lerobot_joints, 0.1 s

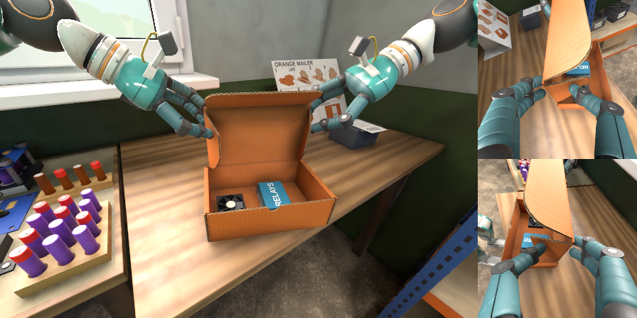R joints 70 60 -57 78 125 -60 1, 561 -149 184, 5 76 -65, 96 15 24, 36, tips 0 -27 145, 12 26 146, -12 26 146. L joints 56 52 -40 103 83 -53 50, 528 63 186, 27 -70 -66, -96 -15 -24, 35, tips 0 27 145, 12 -26 147, -12 -26 147. Torso joints 458. Base. Head 0 31. Camera 197 0 307, 86 0 -52, 0 -100 0
{"right_j1.pos": 70.0, "right_j2.pos": 60.3, "right_j3.pos": -56.9, "right_j4.pos": 78.0, "right_j5.pos": 124.8, "right_j6.pos": -60.2, "right_j7.pos": 1.0, "right_grip.pos": 28, "right_thumb_x.pos": 0.0, "right_thumb_y.pos": -26.6, "right_thumb_z.pos": 145.2, "right_index_x.pos": 11.5, "right_index_y.pos": 26.1, "right_index_z.pos": 146.3, "right_middle_x.pos": -11.5, "right_middle_y.pos": 26.1, "right_middle_z.pos": 146.4, "left_j1.pos": 56.2, "left_j2.pos": 52.3, "left_j3.pos": -39.9, "left_j4.pos": 103.4, "left_j5.pos": 82.6, "left_j6.pos": -52.9, "left_j7.pos": 49.8, "left_grip.pos": 28, "left_thumb_x.pos": 0.0, "left_thumb_y.pos": 26.7, "left_thumb_z.pos": 145.3, "left_index_x.pos": 11.5, "left_index_y.pos": -25.9, "left_index_z.pos": 147.1, "left_middle_x.pos": -11.5, "left_middle_y.pos": -25.8, "left_middle_z.pos": 146.7, "t1.pos": 458.4, "forward.pos": 0.0, "left.pos": 0.0, "turn_left.pos": 0.0, "pan.pos": -0.1, "tilt.pos": 31.0}

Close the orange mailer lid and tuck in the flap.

{"right_j1.pos": 64.0, "right_j2.pos": 65.9, "right_j3.pos": -55.9, "right_j4.pos": 89.5, "right_j5.pos": 123.5, "right_j6.pos": -50.0, "right_j7.pos": -2.1, "right_grip.pos": 29, "right_thumb_x.pos": 0.0, "right_thumb_y.pos": -27.2, "right_thumb_z.pos": 145.4, "right_index_x.pos": 11.5, "right_index_y.pos": 26.5, "right_index_z.pos": 146.3, "right_middle_x.pos": -11.5, "right_middle_y.pos": 26.1, "right_middle_z.pos": 146.2, "left_j1.pos": 51.2, "left_j2.pos": 54.1, "left_j3.pos": -40.8, "left_j4.pos": 112.8, "left_j5.pos": 70.6, "left_j6.pos": -47.8, "left_j7.pos": 55.0, "left_grip.pos": 28, "left_thumb_x.pos": 0.0, "left_thumb_y.pos": 26.5, "left_thumb_z.pos": 145.7, "left_index_x.pos": 11.5, "left_index_y.pos": -25.8, "left_index_z.pos": 147.1, "left_middle_x.pos": -11.5, "left_middle_y.pos": -25.4, "left_middle_z.pos": 147.1, "t1.pos": 457.4, "forward.pos": 0.1, "left.pos": 0.2, "turn_left.pos": 0.0, "pan.pos": -0.2, "tilt.pos": 31.0}
